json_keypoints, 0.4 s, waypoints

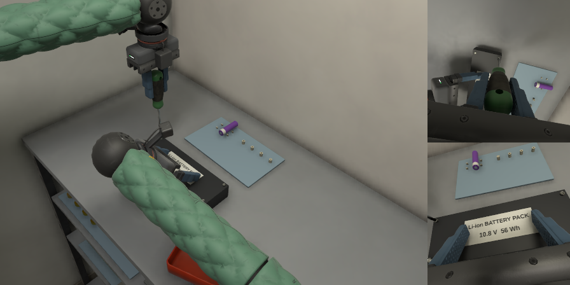R 827 -87 56, 61 -44 -65, -59 -81 0, 100. L 928 -14 194, 0 0 -100, 81 -59 0, 32. Base. Camera 208 -237 698, 74 8 -67, 14 -99 4
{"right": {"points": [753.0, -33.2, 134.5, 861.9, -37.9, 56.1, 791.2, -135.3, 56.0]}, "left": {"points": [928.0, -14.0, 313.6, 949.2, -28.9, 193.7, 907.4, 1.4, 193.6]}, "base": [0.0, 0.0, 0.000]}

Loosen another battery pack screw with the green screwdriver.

{"right": {"points": [752.6, -34.0, 129.8, 861.6, -37.8, 51.6, 791.4, -135.5, 51.1]}, "left": {"points": [925.3, -13.2, 310.0, 934.9, -10.5, 190.0, 915.6, -16.4, 190.0]}, "base": [0.0, 0.0, 0.001]}
